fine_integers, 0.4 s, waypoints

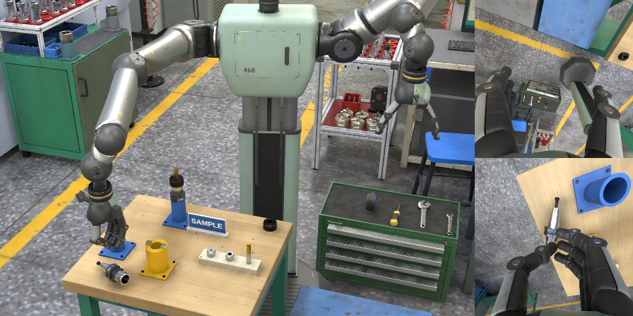R 686 -385 116, 1 1 -100, -89 45 0, 0, tips 0 -3 140, 23 12 145, 0 13 146, -23 6 144. L 411 395 335, 0 0 -100, 0 -100 0, 126, tips 0 76 145, 23 -74 147, 0 -74 147, -23 -74 147. Base. Camera 1929 84 1087, -87 -9 -49, -9 100 -2
68578,-38543,11581,-16382,26706,56,0,0,-346,13991,2303,1213,14455,0,1306,14579,-2303,624,14365,41100,39514,33498,31409,-4,-5,12610,0,7574,14486,2303,-7409,14653,0,-7409,14653,-2303,-7409,14653,0,0,0

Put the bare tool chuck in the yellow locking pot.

68859,-38578,11486,-16339,26745,7,0,0,-581,14475,2303,852,14682,0,781,14639,-2303,428,14646,41283,39614,33407,31410,0,-33,12610,0,7574,14486,2303,-7410,14652,0,-7410,14652,-2303,-7410,14652,-6,-27,-7
